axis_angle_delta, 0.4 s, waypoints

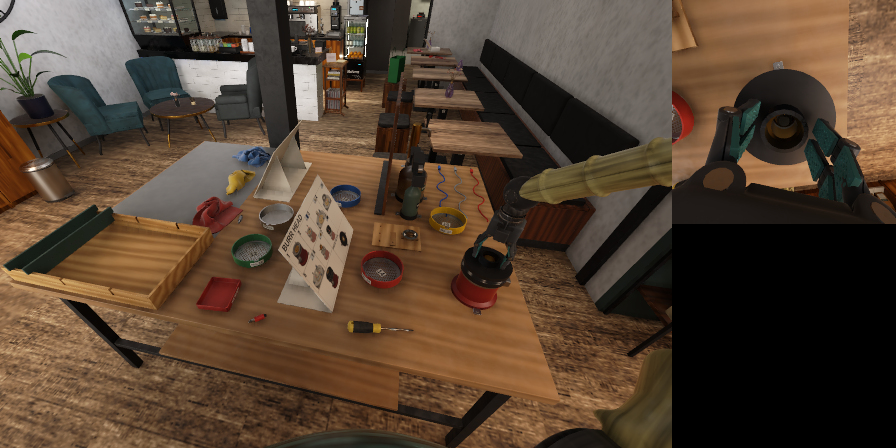R 582 -655 183, 0 0 -100, -81 -59 0, 70. Base. Head -16 40. Camera 132 -24 817, 74 -21 -64, -27 -96 0

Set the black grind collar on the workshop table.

position: 0.0 -0.1 -0.6; rotation: -0.21 -0.87 0.44 0.2
base: 0.0 0.0 0.0
head: 0.1 0.0
